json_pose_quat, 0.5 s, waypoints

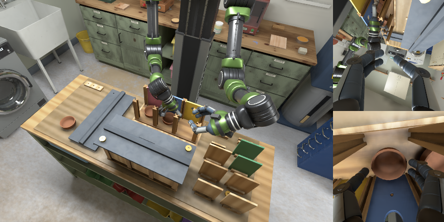R 452 71 75, -8 -1 -100, -1 -100 1, 88, tips 0 -53 145, 12 52 147, -12 52 147. L 635 236 378, -30 -76 -58, 95 -18 -25, 21, tips 0 20 146, 12 -18 146, -12 -19 146. Base. Camera 1062 286 936, -58 -23 -78, -41 91 4
{"right": {"position": [0.452, 0.071, 0.075], "rotation": [0.004, 0.999, -0.004, -0.039], "gripper": 0.088, "thumb": [0.000, -0.053, 0.145], "index": [0.012, 0.052, 0.147], "middle": [-0.012, 0.052, 0.147]}, "left": {"position": [0.635, 0.236, 0.378], "rotation": [0.197, 0.647, 0.609, -0.413], "gripper": 0.021, "thumb": [0.000, 0.020, 0.146], "index": [0.012, -0.018, 0.146], "middle": [-0.012, -0.019, 0.146]}, "base": [0.000, 0.000, 0.000]}

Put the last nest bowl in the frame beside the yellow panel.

{"right": {"position": [0.460, 0.050, 0.193], "rotation": [0.010, 0.998, -0.035, -0.049], "thumb": [0.000, -0.054, 0.145]}, "left": {"index": [0.012, -0.019, 0.146], "middle": [-0.012, -0.019, 0.147]}}
